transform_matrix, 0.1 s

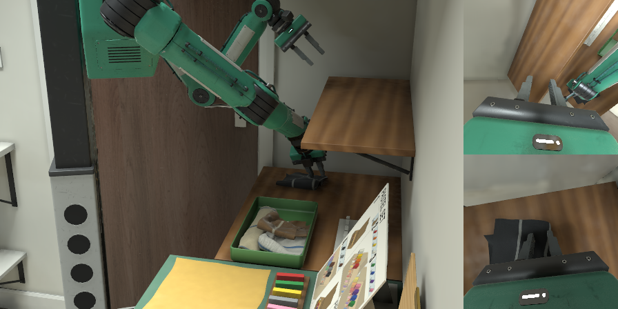R 646 131 833, 41 29 -86, 86 -44 26, 28. L 605 54 1244, 68 -26 -69, -72 -6 -69, 36. Base. Camera 113 -1744 1629, 12 93 -35, 99 -13 -1
right matrix: 0.308 0.859 0.409 0.646 0.848 -0.443 0.291 0.131 0.431 0.258 -0.865 0.833; gripper: 0.028
left matrix: -0.142 -0.722 0.677 0.605 -0.963 -0.057 -0.263 0.054 0.229 -0.690 -0.687 1.244; gripper: 0.036
base: 0.000 0.000 0.000

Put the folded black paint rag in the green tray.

right matrix: 0.306 0.858 0.413 0.646 0.845 -0.444 0.297 0.131 0.438 0.258 -0.861 0.843; gripper: 0.042
left matrix: -0.142 -0.722 0.677 0.605 -0.963 -0.057 -0.263 0.054 0.228 -0.690 -0.687 1.244
